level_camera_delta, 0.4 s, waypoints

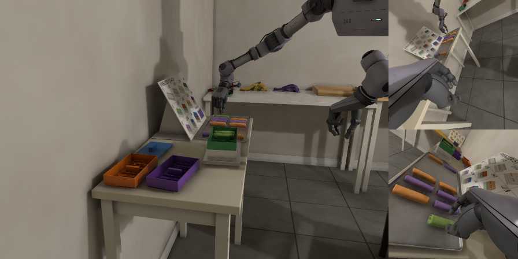R 157 406 1730, -2 100 -5, -48 -5 -87, 11, tips 15 28 124, 22 65 125, 5 43 74, -11 40 66, -27 38 59. L 488 300 966, -4 100 0, 50 2 -86, 21, tips 15 -29 124, 22 -65 126, 5 -65 125, -11 -40 66, -27 -38 59. Base. Camera 455, 0 29 96, 100 0 0

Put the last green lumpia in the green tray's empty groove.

R500507499500500500502t500497500i500503500m500500500r500500500l500500500 L500500500500500500499t500500500i500500500m500500500r500500500l500500500 B500500500
